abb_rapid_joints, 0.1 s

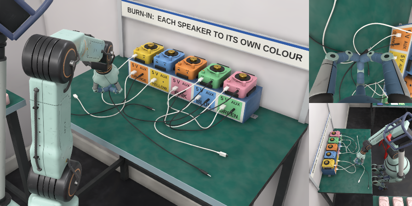R joints -24 -17 122 0 33 49, 409 177 83, 42 27 -87, 83 -49 25, 1, tips 0 -9 133, 6 3 131, -8 5 133. Torso joints 11. Base. Camera -481 -704 828, 67 50 -54, 60 -80 1
MoveAbsJ [-24.0,-17.0,122.1,-0.5,32.6,49.2], vmax, fine, tool0;
g_MoveTo 0.7;
Set_thumb [0.0,-9.5,132.6];
Set_index [5.7,3.0,130.6];
Set_middle [-7.7,4.8,132.8];
Set_torso [11.4];
Set_base [0.0,0.0,0.0];

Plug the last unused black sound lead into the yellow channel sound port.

MoveAbsJ [-28.5,-14.6,119.0,-13.9,33.6,72.1], vmax, fine, tool0;
g_MoveTo 0.0;
Set_thumb [0.0,-6.1,130.4];
Set_index [3.8,2.0,129.1];
Set_middle [-2.8,1.9,129.4];
